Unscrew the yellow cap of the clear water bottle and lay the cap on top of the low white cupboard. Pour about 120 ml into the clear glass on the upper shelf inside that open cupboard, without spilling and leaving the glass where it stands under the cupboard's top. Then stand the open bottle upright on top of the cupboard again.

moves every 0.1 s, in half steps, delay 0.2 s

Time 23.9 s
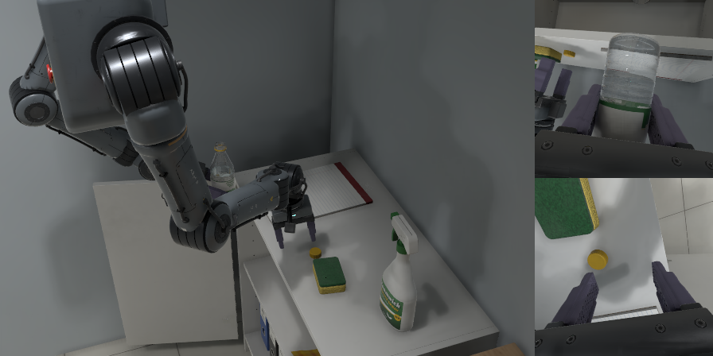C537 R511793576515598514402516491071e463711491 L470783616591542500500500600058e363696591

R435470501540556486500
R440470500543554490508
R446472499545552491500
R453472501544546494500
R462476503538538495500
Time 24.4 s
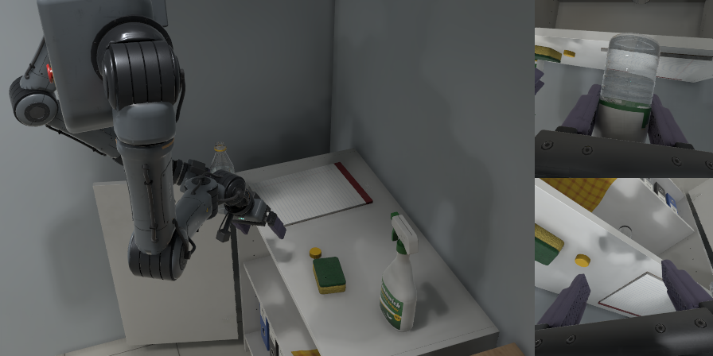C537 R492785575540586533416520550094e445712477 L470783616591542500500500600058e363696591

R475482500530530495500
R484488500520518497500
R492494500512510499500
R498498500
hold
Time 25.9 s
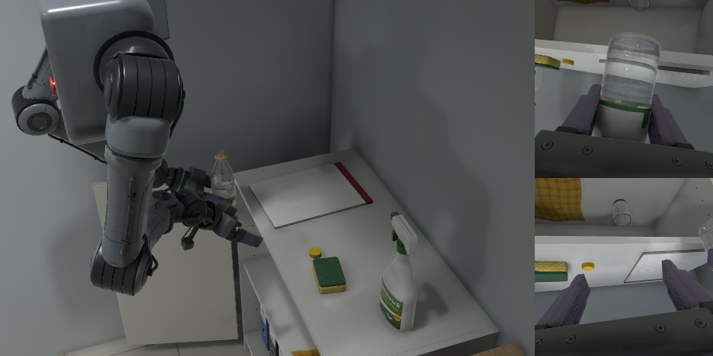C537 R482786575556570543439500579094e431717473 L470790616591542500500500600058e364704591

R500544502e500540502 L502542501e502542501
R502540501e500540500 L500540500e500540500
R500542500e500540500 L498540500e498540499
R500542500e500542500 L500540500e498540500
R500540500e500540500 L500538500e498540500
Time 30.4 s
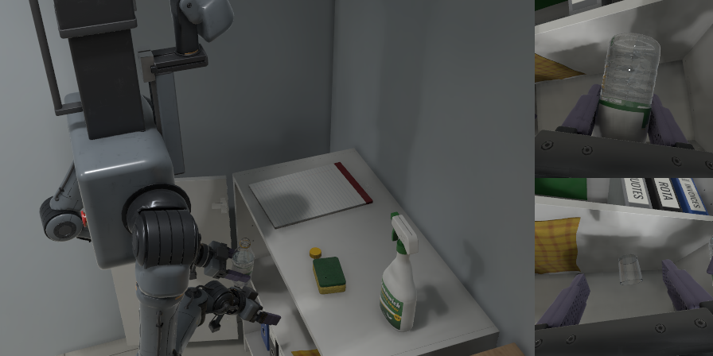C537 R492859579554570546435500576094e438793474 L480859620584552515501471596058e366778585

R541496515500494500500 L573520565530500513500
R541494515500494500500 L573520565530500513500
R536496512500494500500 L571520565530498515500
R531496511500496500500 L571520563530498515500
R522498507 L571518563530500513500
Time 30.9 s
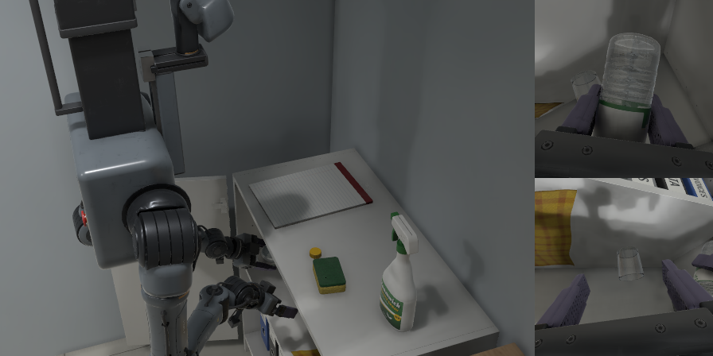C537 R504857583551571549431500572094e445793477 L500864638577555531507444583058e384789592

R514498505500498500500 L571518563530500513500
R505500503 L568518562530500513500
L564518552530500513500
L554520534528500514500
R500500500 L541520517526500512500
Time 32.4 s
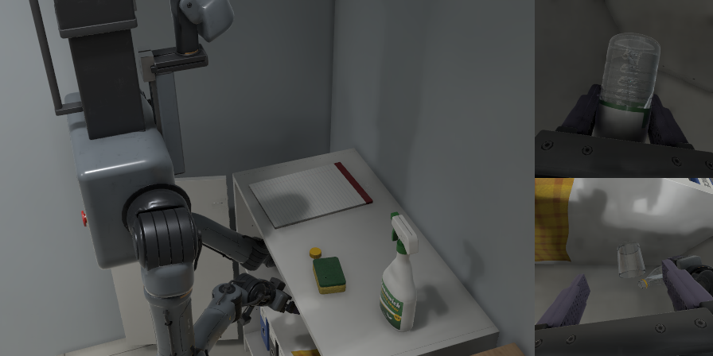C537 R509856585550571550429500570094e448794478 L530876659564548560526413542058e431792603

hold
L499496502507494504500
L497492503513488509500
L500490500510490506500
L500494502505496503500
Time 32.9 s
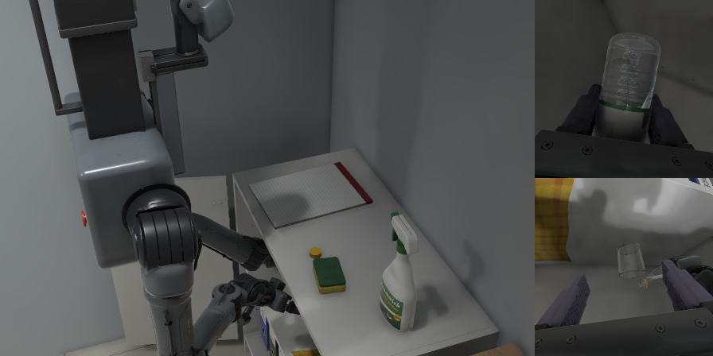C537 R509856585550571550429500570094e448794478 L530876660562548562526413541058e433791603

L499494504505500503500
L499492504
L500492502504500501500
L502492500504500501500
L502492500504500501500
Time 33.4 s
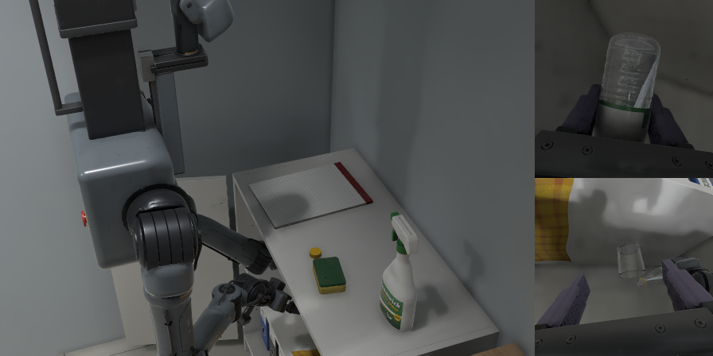C537 R509856585550571550429500570094e448794478 L529874660557546568528411537058e435791601

L500492500504500501500
L500492502504500501500
L500492502505500503500
L500492502505500503500
L500492500504500501500
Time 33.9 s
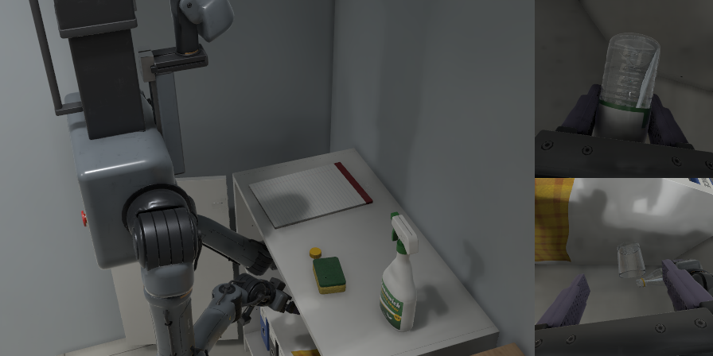C537 R509856585550571550429500570094e448794478 L529872660556544570530410532058e436791600

L500494500504500501500
L500494500504500501500
L500492502504500501500
L500492502504500501500
L500492502504500501500
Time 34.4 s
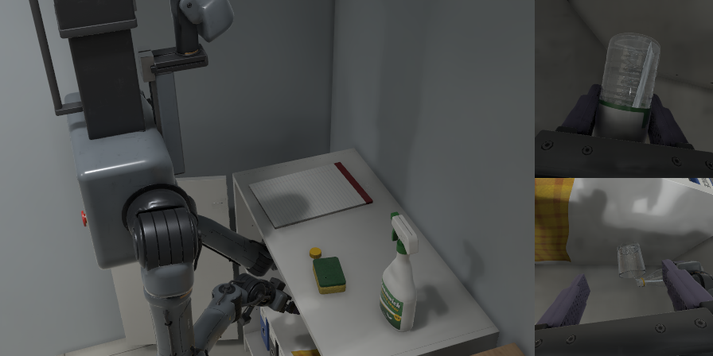C537 R509856585550571550429500570094e448794478 L529871660556542572532410529058e436790600

L500492500502500501500
L502492500502500501500
L500496502502500501500
L500496500502500501500
L500496500
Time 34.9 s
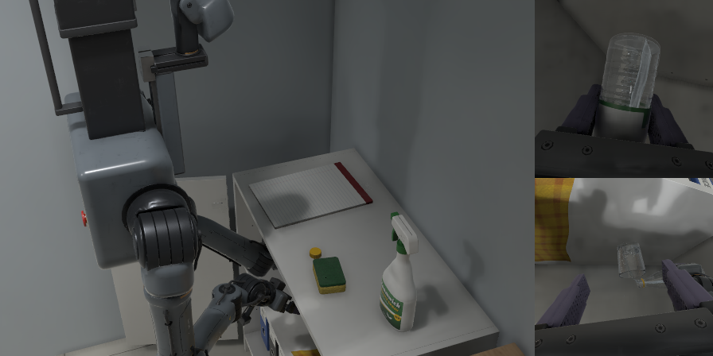C537 R509856585550571550429500570094e448794478 L529869661555541573533409526058e436790600

L500496500502500500500
L500496502502500501500
L500496502502500501500
L502496500
L502496500
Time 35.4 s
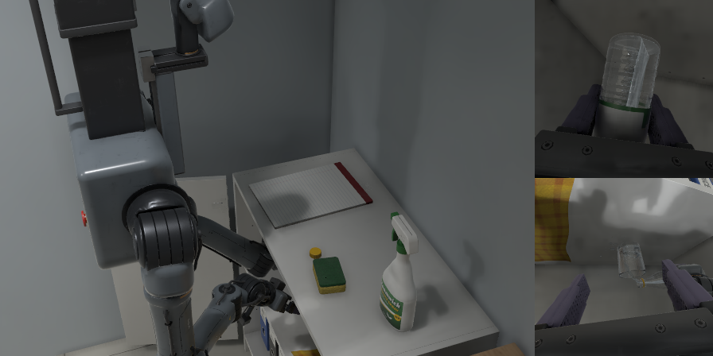C537 R509856585550571550429500570094e448794478 L529868661554540574534409524058e436790600

hold
hold
hold
hold
hold
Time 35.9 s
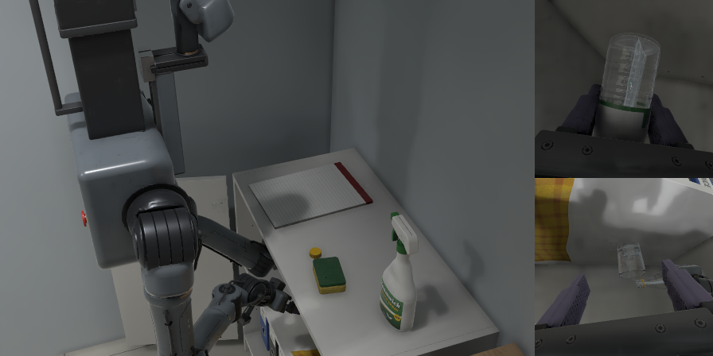C537 R509856585550571550429500570094e448794478 L529868661554540574534409523058e436790599

hold
hold
hold
hold
L500498500502500501500
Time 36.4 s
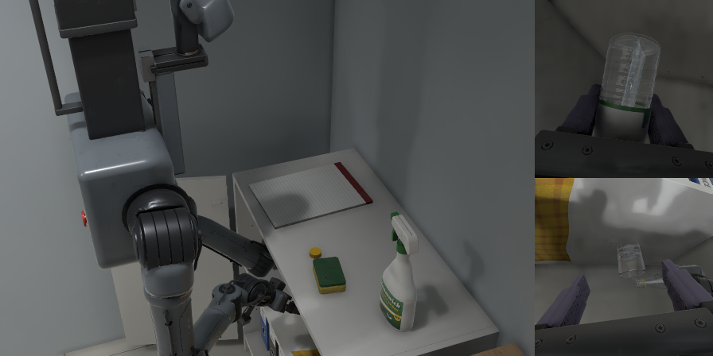C537 R509856585550571550429500570094e448794478 L529868661554540574534409523058e436790599

L500496500
L500494500502500501500
L500494500504500501500
hold
hold
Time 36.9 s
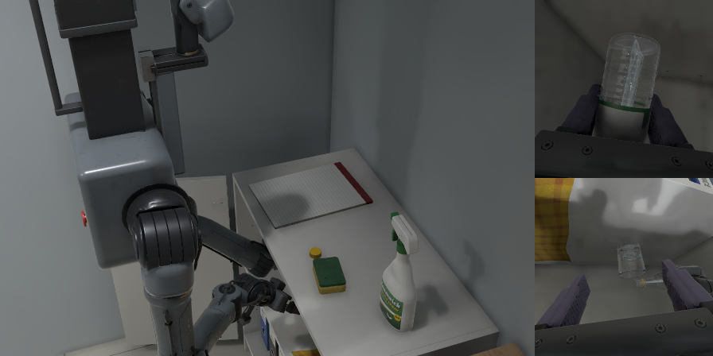C537 R509856585550571550429500570094e448794478 L529867661554539575535409522058e436790599

hold
hold
hold
hold
L500504500496500499500
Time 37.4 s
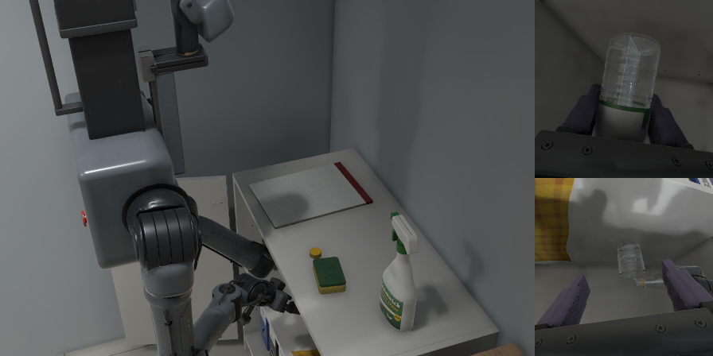C537 R509856585550571550429500570094e448794478 L529867661554538575536409521058e436790599

L500510500491500496500
L500516500488500495500
L500520500486500493500
L501522498484500492500
L501520498484500494500
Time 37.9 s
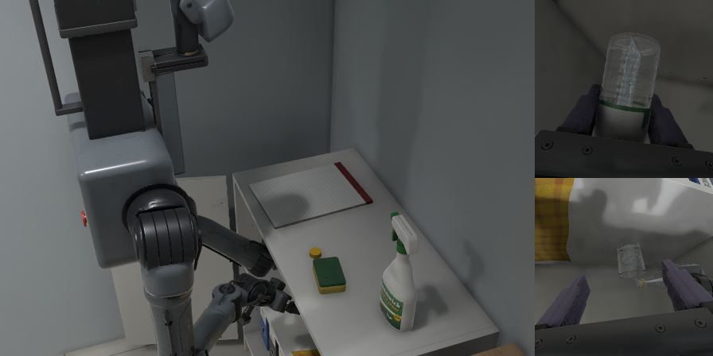C537 R509856585550571550429500570094e448794478 L529870660555542572533410527058e436791600

L501512498491500496500
hold
hold
hold
hold
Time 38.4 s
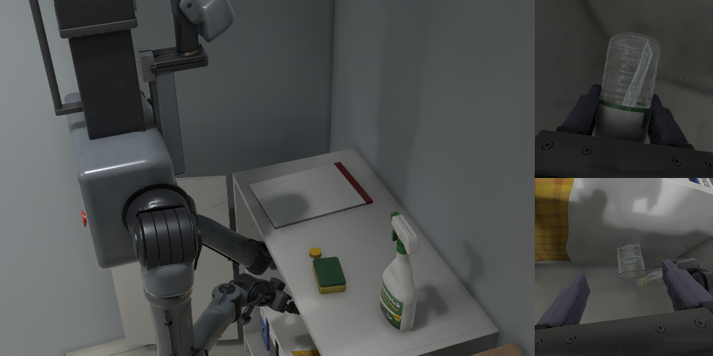C537 R509856585550571550429500570094e448794478 L529873660557546569529411535058e436791601

hold
hold
hold
hold
hold
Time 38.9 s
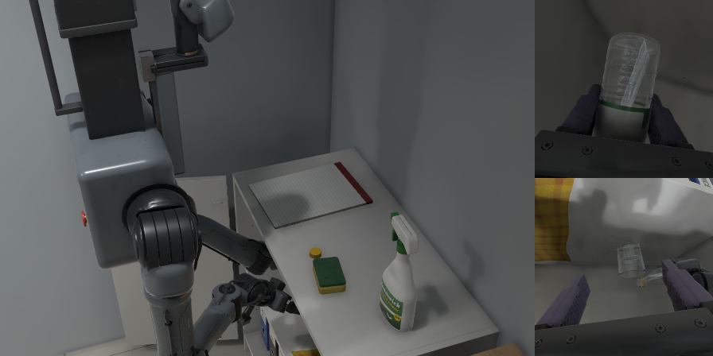C537 R509856585550571550429500570094e448794478 L529873660557546569529411535058e436791601

hold
hold
L499498504496500499500
L498498507491500496500
L492496508484500492500
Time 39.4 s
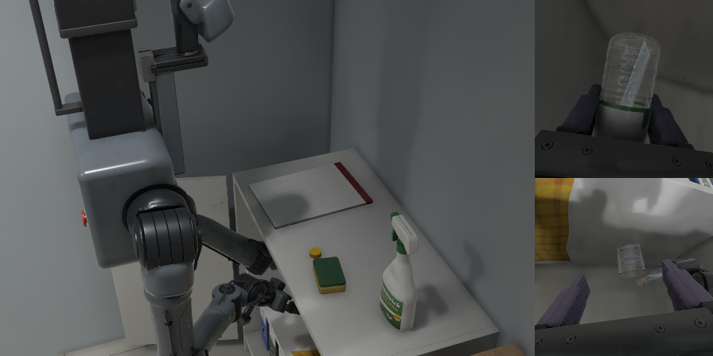C537 R509856585550571550429500570094e448794478 L529873660557546569529411535058e436791601

L487494505479500489500
L474490494474500488500
L460486481468500485500e418510485
L446482462468502485500
L434480446468502485500
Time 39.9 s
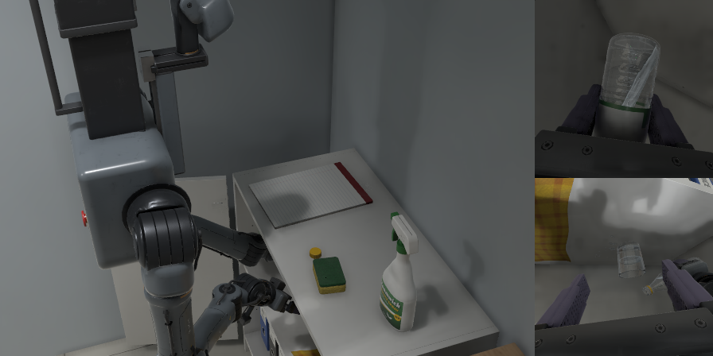C537 R509856585550571550429500570094e448794478 L526872661561552560522416550058e424793602

L425478436467500483500
L424476432467500483500
L424476432467500483500
L423476430467500483500
L422476430468500485500
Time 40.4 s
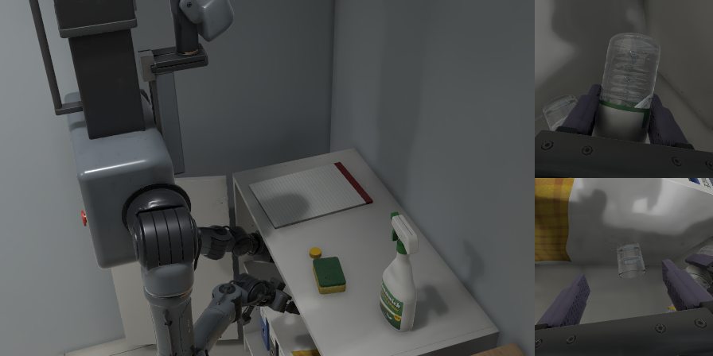C537 R509856585550571550429500570094e448793478 L507866645569559541511435575058e396792592

L423476430468500485500
L426472433468502485500
L432464438470504485500e429456480
L444450448472510488500
L459436458475518492500
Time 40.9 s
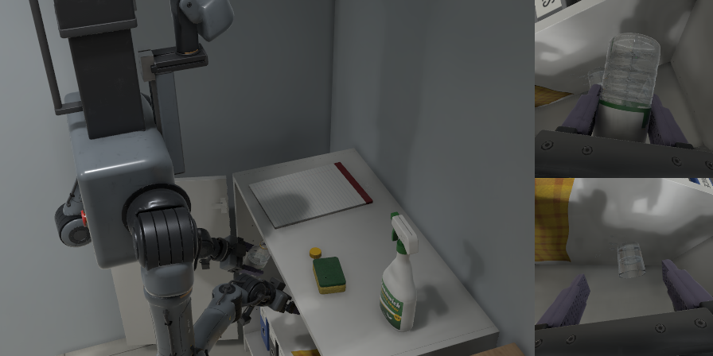C537 R509856585550571550429500570094e448794478 L484858624579558520503464593058e367779582

L475418471480526494500
L488402482485530497500
L493394487487534499500
L495394487487536499500
L495392487487536499500
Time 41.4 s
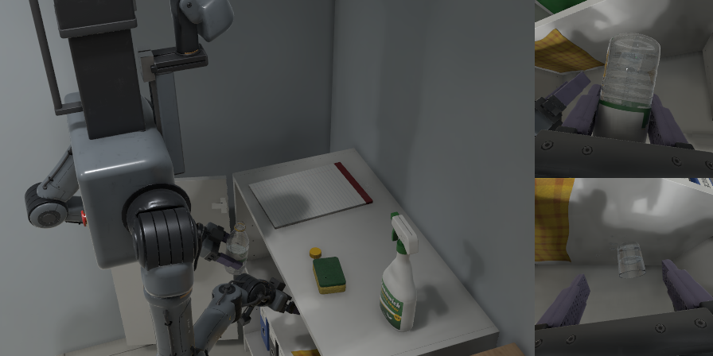C537 R509856585550571550429500570094e448794478 L475839615583556495519481596058e354770591

L493390489487536499500
L493390489487536497500e502474602
L493398489489532497500e512474592
L499438494494520499500e510484559
L502480500e507496521
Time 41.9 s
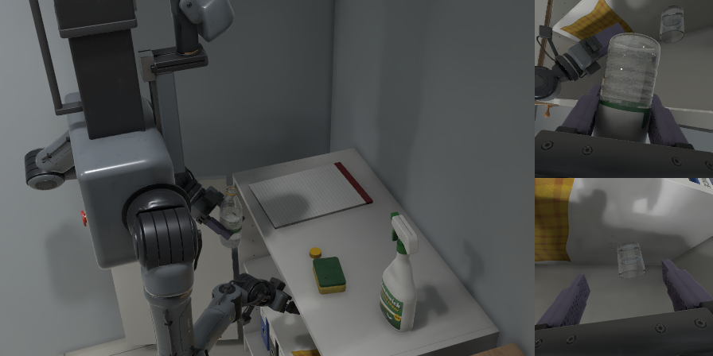C537 R509856585550571550429500570094e448794478 L472810611575553460550493586058e349762619

Le501500504
hold
L500498502
L500494502
L501464494496510499500
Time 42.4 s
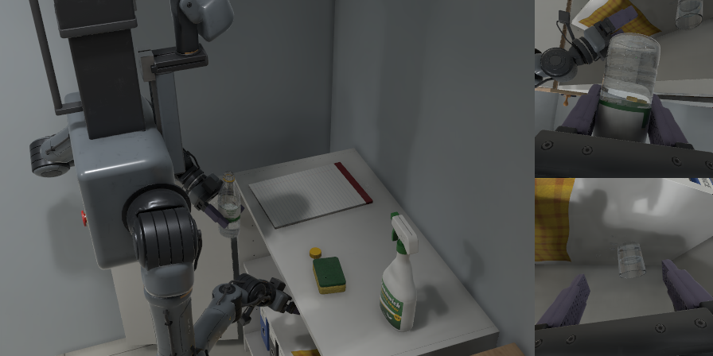C537 R509856585550571550429500570094e448794478 L472802610572551453557495582058e350759627

L501424485491522498500
L514416482492520500500
L534432477494512499500
L558456469496502499500
L580478464498494499500
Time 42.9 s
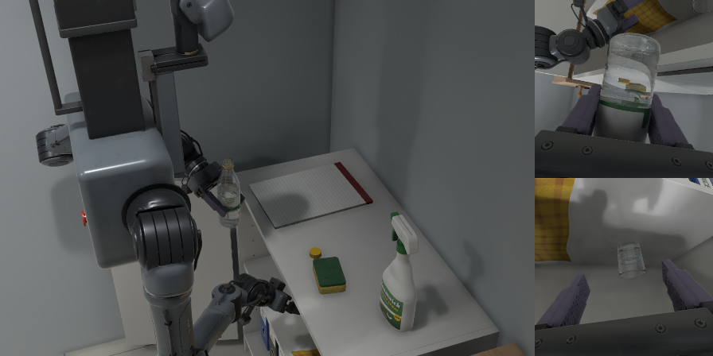C537 R509856585550571550429500570094e448793478 L473789607566549443566499575058e354757637

L594492465500490498500
L601498467500488500500
L603500467500486500500
L603502467500484500500e608562480
L603502465500486500500e607560466
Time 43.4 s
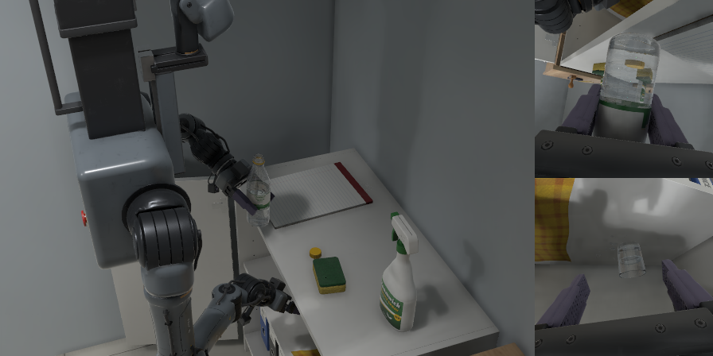C537 R509856585550571550429500570094e448794478 L498783597569547446562500579058e383772647

L603502465500486500500
L603502465500486500500
L603502465500486500500
L599504466500486500500
L591508468500488500500
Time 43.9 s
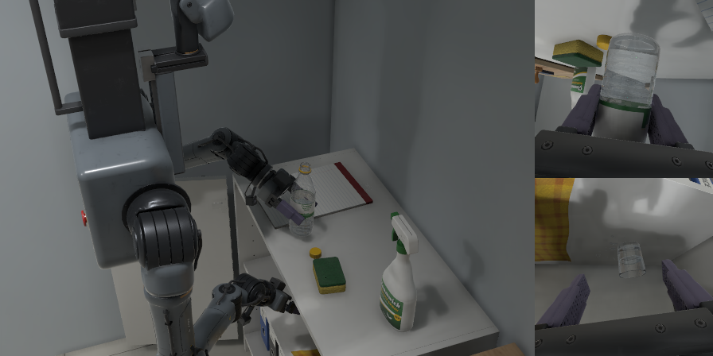C537 R509856585550571550429500570094e448793478 L527784588576547455551500586058e412785637

L572514474500490500500
L553520481500492500500
L531524491
L512524497500498500500
L502518500500498500500
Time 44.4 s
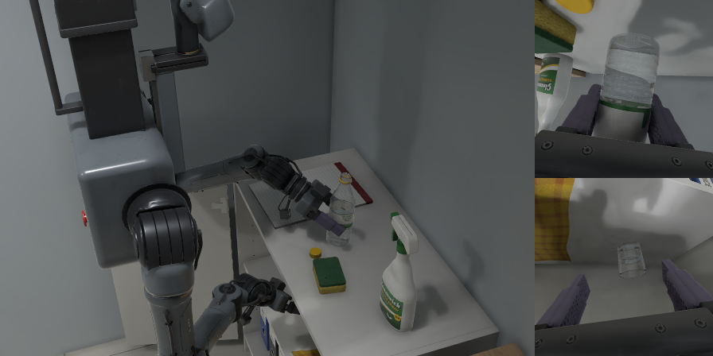C537 R509856585550571550429500570094e448793478 L546787581579547462543500590058e424788628

L500510500500498500530
L502504500
L502504500
hold
hold
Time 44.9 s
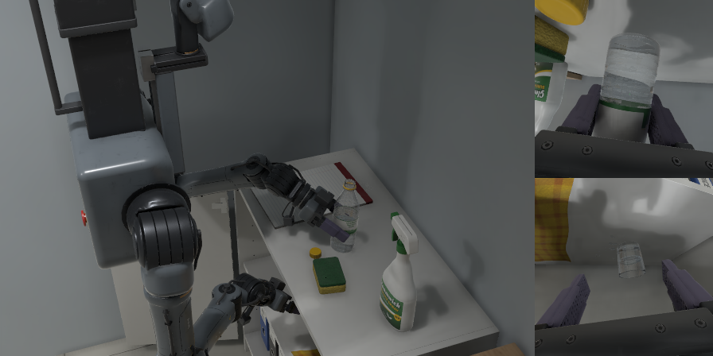C537 R509856585550571550429500570094e448793478 L548790581580547463542500591058e424788626

hold
hold
hold
hold
hold
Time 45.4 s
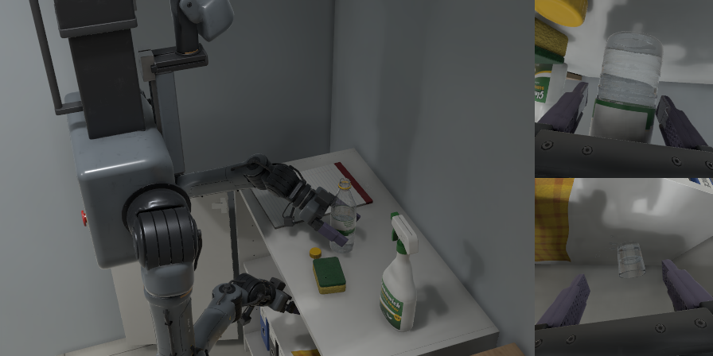C537 R509856585550571550429500570094e448793478 L548791581580548463542500591088e424788626

L491494504500500500503
L480488509500500500506
L465480517
L452472522
L441460529
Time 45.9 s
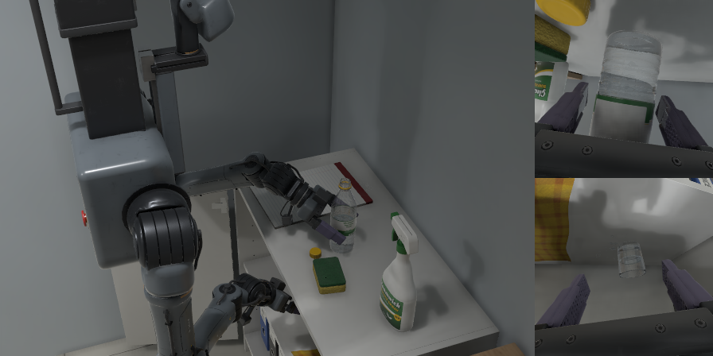C537 R509856585550571550429500570094e448793478 L545789582580547464541500591091e421788628

L434452532
L437450530
L444454526
L459464518
L474476512
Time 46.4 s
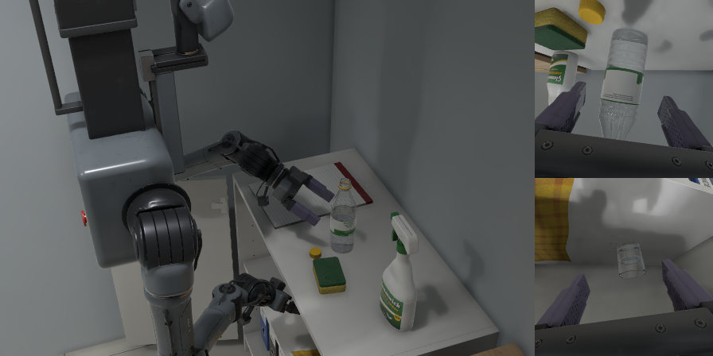C537 R509856585550571550429500570094e448793478 L530778589580547464541500591094e413785637

L487488505
L496496501
hold
hold
hold
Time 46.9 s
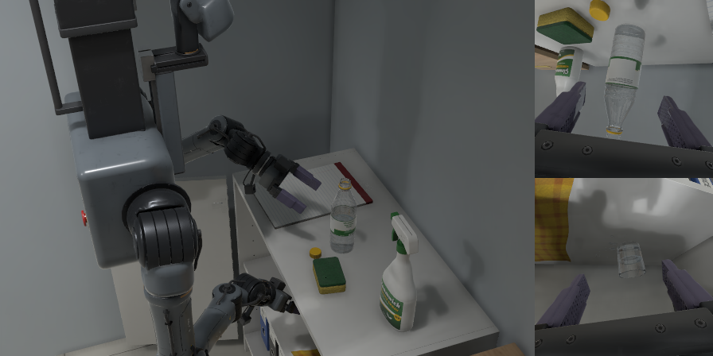C537 R509856585550571550429500570094e448793478 L523772592580548463542500591094e410781643

hold
hold
hold
hold
hold
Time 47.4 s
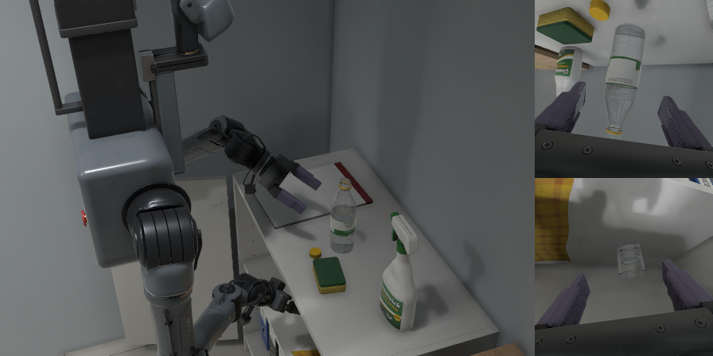C537 R509856585550571550429500570094e448793478 L523772592580548463542500591094e410781643

hold
hold
hold
hold
hold
